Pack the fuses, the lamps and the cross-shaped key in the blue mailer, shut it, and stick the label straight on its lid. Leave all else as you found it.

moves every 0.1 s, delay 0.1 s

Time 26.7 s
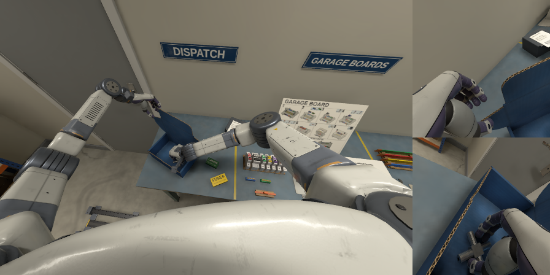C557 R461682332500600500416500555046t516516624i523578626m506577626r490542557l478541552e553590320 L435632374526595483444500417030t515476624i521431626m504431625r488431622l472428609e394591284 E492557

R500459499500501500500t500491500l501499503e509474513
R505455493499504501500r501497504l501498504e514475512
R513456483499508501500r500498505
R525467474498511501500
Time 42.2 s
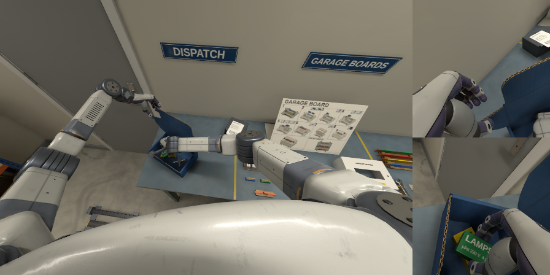C557 R445680343490599493446500584035t514518624i524568625m506568626r490543556l478542551e540604308 L435632374526595483444500417030t515476624i521431626m504431625r488431622l472428609e394591284 E492557

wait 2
R500500500t501510499i500496500m500495499
R500499500t500503500i500499500m500498500
R500497500t500499500i500501500m500501500
R500495500t500497500i500503500m500503500
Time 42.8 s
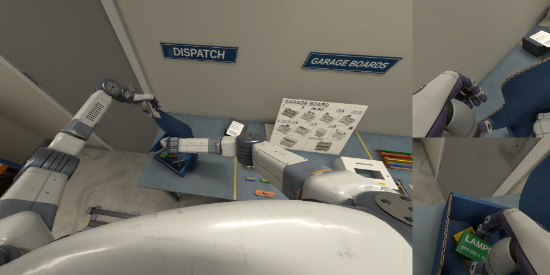C557 R445680343490599493446500584036t514517625i524569625m506569626r490543556l478542551e540604308 L435632374526595483444500417030t515476624i521431626m504431625r488431622l472428609e394591284 E492557

R500485500t500495500i500505500m500505500
R500474500t501495500i500508500m500509500r500500503l501498504
R500464500501497500500t501499500r500499504l500499503
R501461499502493500500t501502500m500504499r500498507l501498506
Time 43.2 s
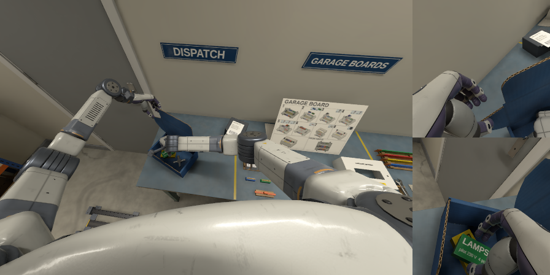C557 R445674343490599493446500584046t514513625i524574625m506574626r490543556l478541552e542603310 L435632374526595483444500417030t515476624i521431626m504431625r488431622l472428609e394591284 E492557

R503458496503485500500r500500504l500500503e519477520
R507457492505477500500r500501504l500500503e524472523
R512455489507472499500t500501500r500500502l500500502e530467524
R517455486507470500500r500500502e533465522
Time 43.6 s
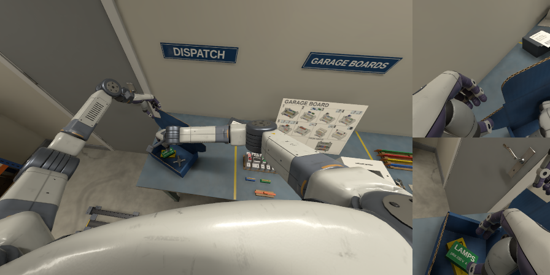C557 R446658342491600496432496573048t515515625i524578625m506578625r490542563l478540557e549595317 L436632374526595483444500417030t515476624i521431626m504431625r488431622l472428609e394591284 E492557

R523455484506470500500
R527457484506471500500r500499501l501500501
R530461484506471500500r500499501
R532465485506470500500
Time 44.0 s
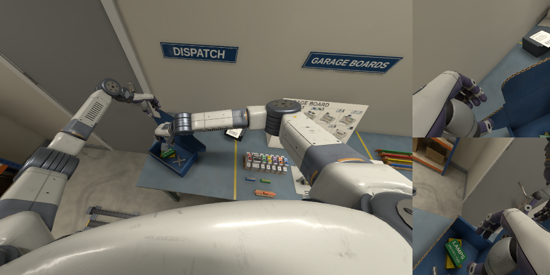C557 R455638335491600504407490535048t515515625i524578625m506578625r490541565l478539559e566577326 L435632374526595483444500417030t515476624i521431626m504431625r488431622l472428609e394591284 E492557

R535469486506470499500r500499501
R536472488507470499500
R538477490507471500500
R538482491506471500500
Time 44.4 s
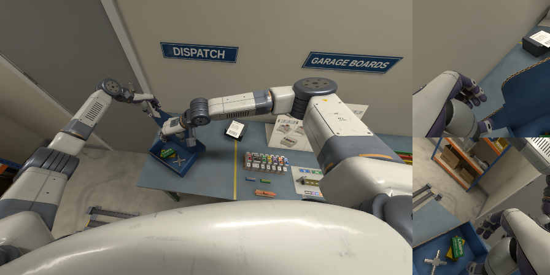C557 R469626330489599510401490495048t515515625i524578625m506578625r490540566l479540559e580561327 L435632374526595483444500417030t515476624i521431626m504431625r488431622l472428609e394591284 E492557

R538488493506471500500
R537492496506470499500
R536497499506470500500e524505489
R534502502506470500500e519508490
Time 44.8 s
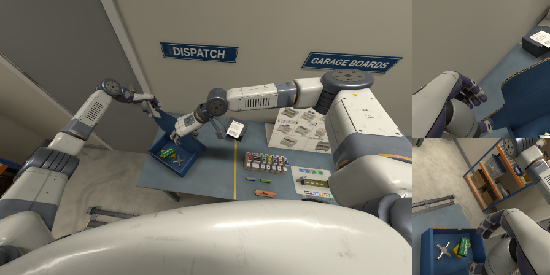C557 R484622328485598514410492456048t515515625i524578625m506578625r490540566l479540559e591559323 L435632374526595483444500417030t515476624i521431626m504431625r488431622l472428609e394591284 E492557

R531510506506470500500e512509493
R527516509506471499500e505511496
R521524511506475499500
R513527511505481500500
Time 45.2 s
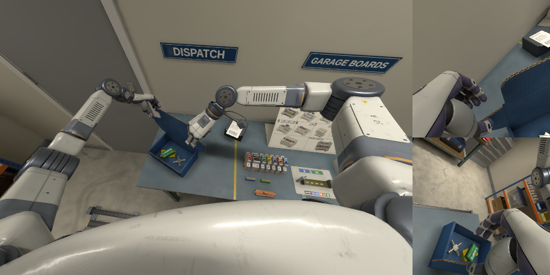C557 R495625331479597515434498425048t515515625i524578625m506578625r490540566l479540559e594564321 L435632374526595483444500417030t515476624i521431626m504431625r488431622l472428609e394591284 E492557

R506520507503489500500
R502509503
hold
hold
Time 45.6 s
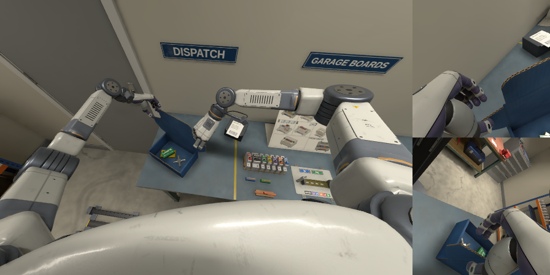C557 R498632333477596515445500416048t515515625i524578625m506578625r490540566l479540559e593567320 L435632374526595483444500417030t515476624i521431626m504431625r488431622l472428609e394591284 E492557

hold
Re499505499
Re501516495
Re501526492
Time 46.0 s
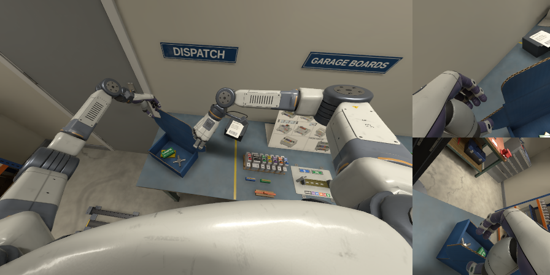C557 R498632333477596516445500416048t515515625i524578625m506578625r490540566l479540559e593567320 L435632374526595483444500417030t515476624i521431626m504431625r488431622l472428609e394591284 E492557

R501500500500500500500e500530490
Re498531489
Re496530489
Re494531488
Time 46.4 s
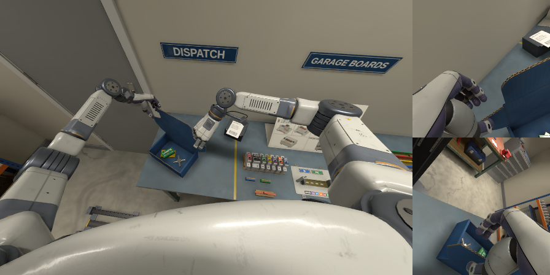C557 R498632333477596515445500416048t515515625i524578625m506578625r490540566l479540559e593578317 L435632374526595483444500417030t515476624i521431626m504431625r488431622l472428609e394591284 E492557

Re493531488
Re493525490
hold
hold
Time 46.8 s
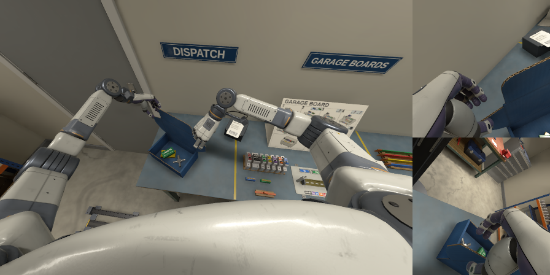C557 R498632333477596515445500416048t515515625i524578625m506578625r490540566l479540559e591590312 L436632374526595483444500417030t515476624i521431626m504431625r488431622l472428609e394591284 E492557

hold
R500511500t500505500i500495500m500495500 L499511500t500495500i500506500m500505500r500505500l500505500
R500521501 L497522499500499500500
R500526501t500505500i500495500m500495500 L497527499i500506500m500505500r500505500l500505500
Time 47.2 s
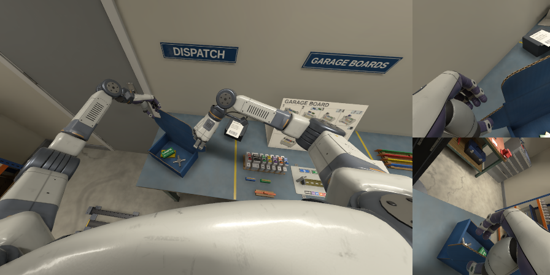C557 R498636333477596515445500416041t515519625i524574625m506575625r490540566l479540559e590592311 L435636374526595483445500417023t515472624i521435626m504434625r488434622l472432609e395592284 E492557

R499521501500499500500t500505500i500495500m500495500 L498522499500499500500t500496500i500506500m500505500r500505500l500505500
R499515500t500504500i500495500m500495500 L499515500500499500500t500496500i500506500m499505500r500505500l500505500
R500508500t500505500i500495500m500495500 L499509500t500496500i500506500m499505500r500505500l500505500
Rt500505500i500495500m500495500 Lt500496500i500506500m500505500r500505500l500505500
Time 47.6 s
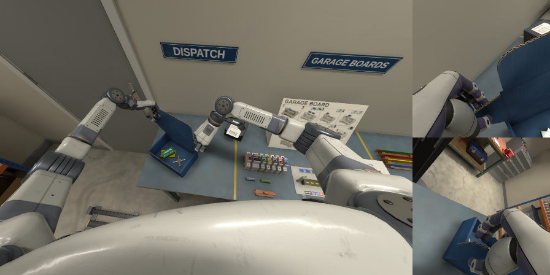C557 R498642333477596515446500416031t515523625i524569625m506569625r490540566l479540559e589594310 L434642374526595483445500416013t515468624i521441626m504439625r488439622l472437609e396594283 E492557

Rt500505500i500495500m500495500 L500501499t500496500i500506500m500505500r500505500l500505500
R500500500t500505500i500495500m500495500 Lt500496500i500506500m500506500r500505500l500505500
Rt500505500i500495500m500495500 Lt500496500m500506500r500505500l500505500
Rt500505500i500495500m500495500 Lt500496500i500503499m500505500r500504500l500505500
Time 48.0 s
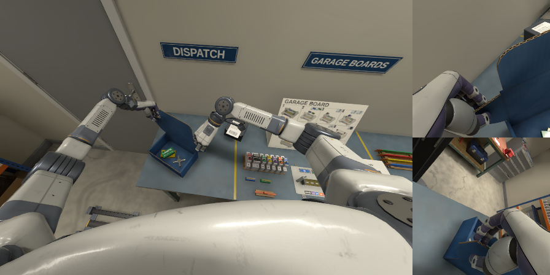C557 R498642333477596515446500416018t515530625i524562626m506563625r490540566l479540559e589594310 L434643374526595483446500416002t515464624i521448626m504447626r488446622l472444609e396595283 E492557

Rt500505500i500494500m500495500 Lt500499500i500504499m500501500r500507500l500506500
Rt500505500i500494500m500495500 Lt500493498i500506498m500501499l501506500
R500500499500501500500t500506500i500494500m500495500 L500501500500499500500t501486495i499510497m501503498r500502499
R498500497500507500500t500506500i500494500m500495500 L499501498500493500500t502481493i499510496m501504498r500503498
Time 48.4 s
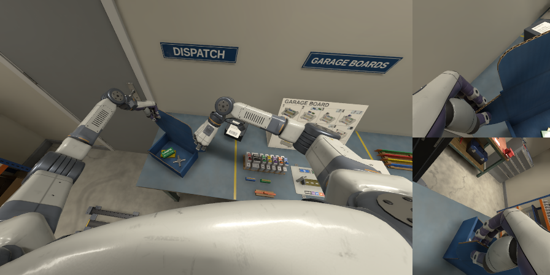C557 R498642333477596515446500416007t515535625i524557626m506557625r490540566l479540559e589594310 L434643374526595483446500416000t515464625i522449626m504448625r487451623l472450609e396594283 E492557

R496500495500513500500t500506500i500495500m500495500 L497501495500486500500
R494500493500518500500m500498500 L496500493500482500500t502481493i499510496m500504498r501503499
R493500492500520500500t500508497i498496498m500497498r500500499 L497500492500480500500
R492501493500521500500t501514494i498494497m499495496r500500497l500500497 L498500492500479500500t502481493
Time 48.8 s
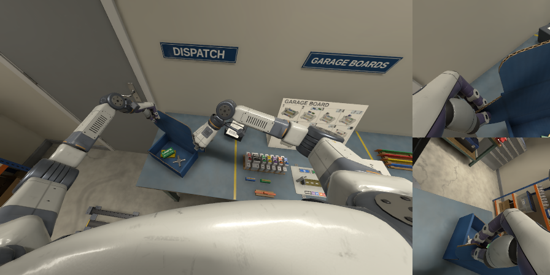C557 R496642331481596519431501427000t515538626i525552626m506554626r490540566l479540559e592595308 L433643373528595488462500408000t515463625i522451625m504449625r487450622l473452609e392596278 E492557

R491500493500521501500t502519492i498493496m499492495 L499500492500479499500i498508497
R491499495500521501500r500500497l501500497 L500500492500479499500e490502483
R490499495501521501500i498493497r500500497l501501498 L501500491500479500500
R489499496501521500500l501501498 L502500491500479500500
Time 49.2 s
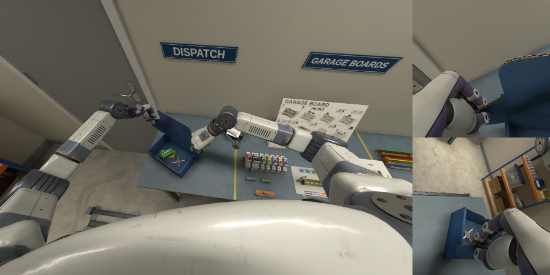C557 R493643328487596524412500453000t515539624i524551625m506554625r490540562l479540556e595598303 L432643369530595498493500400000t514463625i521451625m504449625r487449623l473452609e387598268 E492557

R489500496500521500500r500500497l500500498 L502500491500479499500t503481493r501505497
R489499498500521500500l500500498 L503500491500479499500
R489500499501521500500r500501497l500500498 L503501491500479500500
R489500500501521500500 L504500492499479500500
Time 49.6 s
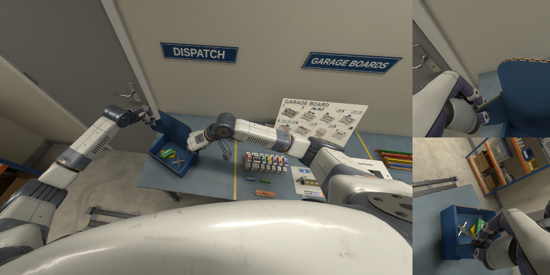C557 R490643327494596526403501476000t516539624i524551625m506553624r490540559l479540553e594601301 L432643367530595506518501402000t515463624i521450626m504449625r488450622l473452609e387600265 E492557

R488500500501521500500t501518493r500501498l500501498 L505500492499479500500i499510496r500502499
R489500501500521500500 L505501492500479500500
R489500501501521500500 L505501492500479500500
R489501501501521500500m500493497r500501499l500501499 L505501492500479499500
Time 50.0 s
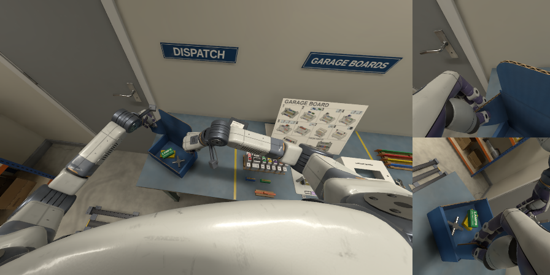C557 R486643327502596527400500508000t515539624i524552625m506553624r490541557l478541551e588609297 L433643364527595515548501412000t515462624i522449626m504449625r487450622l473452609e392607262 E492557

R488501501503521499500 L505501492501479498500
R488503500504520498500 L504502490503480497500
R487504498506519497500r499502499 L503503489504480496500i498512495r501503499e512513492
R487505497507519496500 L502505488505481495500
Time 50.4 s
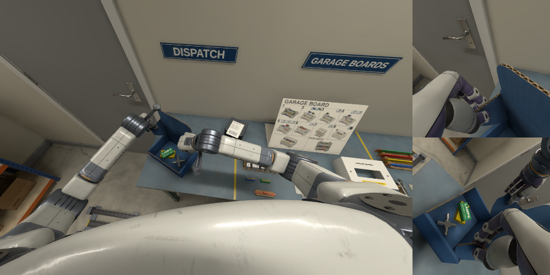C557 R481643327511595530406500535000t515539624i524552625m507553625r490542556l478542551e578616294 L435643360525593526570501429000t516462624i521449626m504449625r487450621l473452609e397613259 E492557

R486507496509518495500 L501506487506482494500
R486508496511517495500 L501507486507483492500
R486510494512516494500 L499508486509484491500
R488512493514513493500 L497510486511488489500
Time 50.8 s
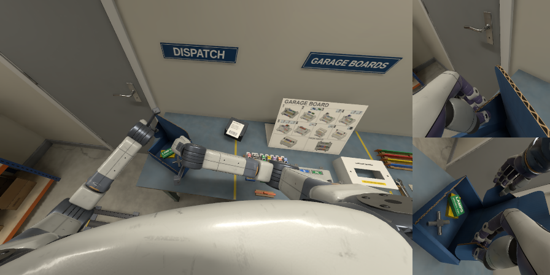C557 R476646325525589538417499556000t515539624i524552625m507553625r489543556l478542551e565622289 L435645356526587541585500447000t516462624i520449626m504449625r488451621l473452609e401618252 E492557

R489515491515509492500 L495513486512491489500
R490517489516504490500 L494515486514495489500
R491519489516502489500 L493516487515498489500
R493520489516500489500 L493518489516500489500e494500461
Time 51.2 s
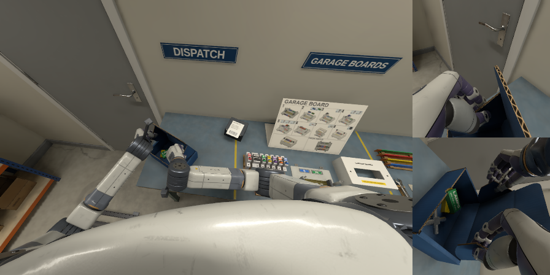C557 R473650322536578551422496562000t515539624i524552625m507553625r489543556l478542551e558624286 L433649352532576557589496454000t516462624i520449626m504449625r488451621l473452609e401621242 E492557

R494521490516500489500 L493518490516500489500e499501464
R494521491516500489500 L494519490515500490500
R495520493515500489500 L495518491515501490500
R497518495513499490500 L496516493513501492500
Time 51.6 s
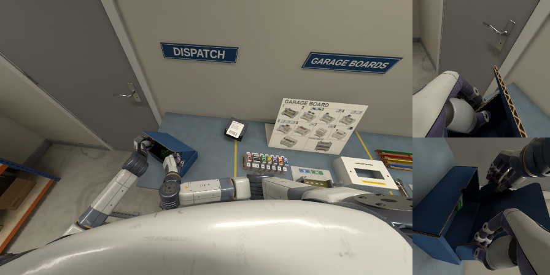C557 R471657318547557567421493561000t515539624i524552625m507553625r489543556l478542551e549626281 L430655348543554572588494453000t516462624i520448626m504449625r488451621l473452609e402622224 E492557

R498515496511500492500 L497514495510500493500
L499509497506500496500
R500504500502500498500
hold
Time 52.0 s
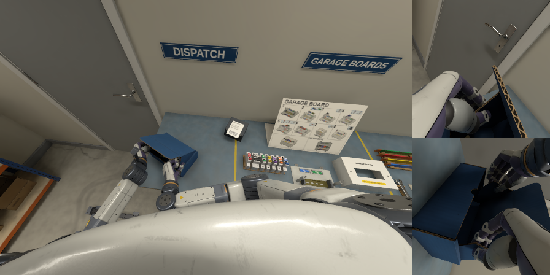C557 R470660317551547572421493560000t515539624i524552625m507553625r489543556l478542551e546626279 L429658346546544577587493452000t516462624i520448626m504449625r488451621l473452609e408624219 E492557

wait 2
L500500500t501491497i500506498m500502499r500501500
L500500499t499500500i500501500m500501500r500501500
L499500498t500502500i500498500m500498500r500498500l500498500
L498498496t500504500i500496500m500496500r500496500l500495500
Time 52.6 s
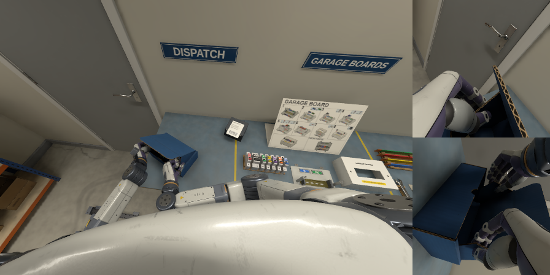C557 R470660317551547572420493560000t515539624i524552625m507553625r489543556l478542551e546626279 L429658346546544577587493452001t516463625i521447626m504448625r488450622l473451609e408624218 E492557

Rt502518493i498494498 L493494489t500510499i500488499m500489500r500486500l499489500
L489488481501501502500t500513500i500482498m500483500r500482500l499480500
L486481473504506508500t499509500m500486499r500484499
L488476468507511515500i500493500m500486499r500488498e479478466
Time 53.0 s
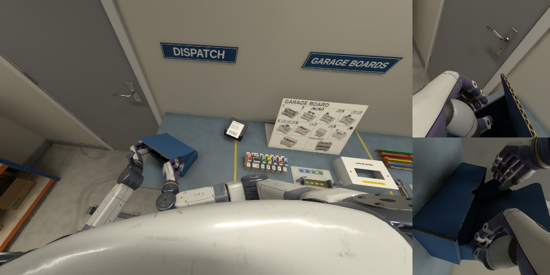C557 R470660317551547572420493560000t515539624i524552625m507553625r489543556l478542551e546626279 L426655340546544577587495451025t516473624i521433625m504434625r488435622l472436609e405622214 E492557

Re500498504 L492472467509515521500i500500501m500496500r500496500l501495500e482476463
L499471469510516522500m500501501r500501501e491479464
L505471473511517522500r500503501e502485466
L509473477511517522500m500503500e511492469
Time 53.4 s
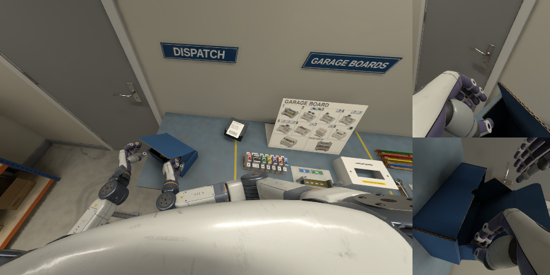C557 R470660317551547573420493560000t515539624i523552625m507553625r489543556l478542551e546626280 L425643326549549572570527434031t515476624i521430626m504429625r488429622l473428609e399612197 E492557

L512476480511517522500e520499473
L515478483511517523500
L517481487511517523500
L518483490511516522500e535513489
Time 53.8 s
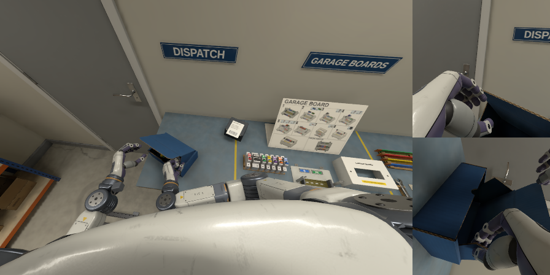C557 R470660317551547572420493560000t515539624i523552625m507553625r489543556l478542551e546626280 L430635320549553569545552427030t515476624i521430626m504430625r488430622l473428609e404611190 E492557

L520486493511516522500e530513496
L521489495510516522500e518510502
L521491499510517522500
L519494501510517522500
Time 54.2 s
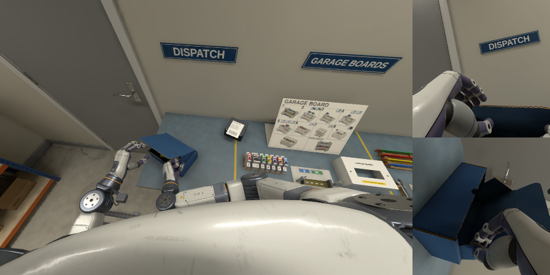C557 R470660317551547572420493560000t515539624i523552625m507553625r489543556l478542551e546626280 L437630317547559566509571430030t515476624i521430626m504430625r488430622l473428609e414616188 E492557

L517498504511517522500
L516502505510516521500
L515508509508513516500
L512513512505508510500
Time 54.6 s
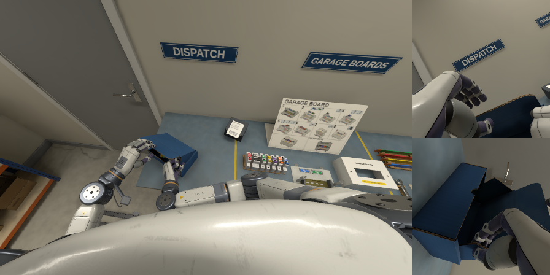C557 R470660317551547572420493560000t515539624i523552625m507553625r489543556l478542551e546626280 L444630318543563564472577442030t515476624i521430626m504430625r488430622l473428609e412618193 E492557

L510516514502504505500
L508515512
L505510508
hold
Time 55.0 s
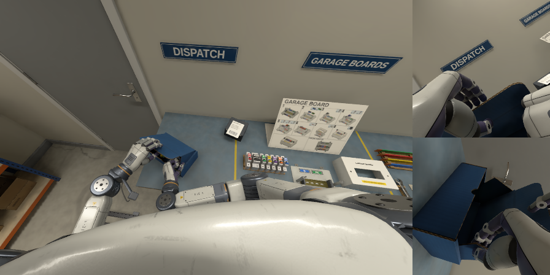C557 R470660317551547572420493560000t515539624i523552625m507553625r489543556l478542551e546626280 L448635323543564564464576446030t515476624i521430626m504430625r488430622l473428609e412621200 E492557

hold
Rt503518493m498492496
hold
Rt501509497i500497499m500496498 L500500501t500496500i500506500m500505500r500505500l500505500
R499500500t501500500i501500500m501500500
